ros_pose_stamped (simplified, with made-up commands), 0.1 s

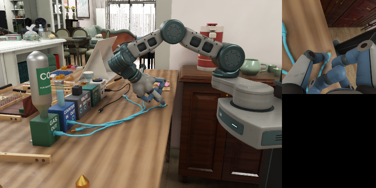R 382 -189 37, -67 -23 -71, -30 95 -2, 19, tips 0 -14 158, 21 0 125, 0 24 158, 23 0 99. Base. Camera 616 820 380, -14 -95 -29, -99 15 0
pose: {position: {x: 0.3818, y: -0.1892, z: 0.0366}, orientation: {x: 0.137, y: -0.913, z: 0.068, w: 0.377}}
gripper: {position: 0.0188}
thumb: {thumb_x: 0.0000, thumb_y: -0.0137, thumb_z: 0.1578}
index: {index_x: 0.0210, index_y: 0.0000, index_z: 0.1245}
middle: {middle_x: 0.0000, middle_y: 0.0240, middle_z: 0.1578}
ring: {ring_x: 0.0234, ring_y: 0.0000, ring_z: 0.0985}
base: {forward: 0.0000, left: 0.0000, turn_left: 0.000}

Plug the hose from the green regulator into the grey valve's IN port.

pose: {position: {x: 0.3756, y: -0.1905, z: 0.0236}, orientation: {x: 0.149, y: -0.912, z: 0.073, w: 0.376}}
gripper: {position: 0.0190}
thumb: {thumb_x: 0.0000, thumb_y: -0.0140, thumb_z: 0.1571}
index: {index_x: 0.0212, index_y: 0.0000, index_z: 0.1248}
middle: {middle_x: 0.0000, middle_y: 0.0245, middle_z: 0.1570}
ring: {ring_x: 0.0237, ring_y: 0.0000, ring_z: 0.0979}
